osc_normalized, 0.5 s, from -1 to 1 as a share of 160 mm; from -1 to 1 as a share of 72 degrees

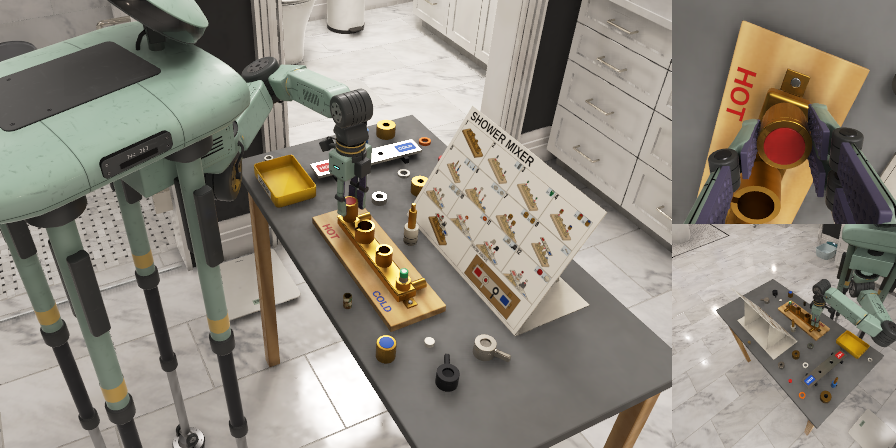R 475 -160 85, 0 0 -100, 100 0 0, 36. Base. Camera -396 -980 1022, 55 54 -64, 70 -71 0

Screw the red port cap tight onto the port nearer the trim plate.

[-0.007, 0.002, -0.001, 0.000, 0.000, -0.010, 0.23, 0.000, 0.000, 0.000]
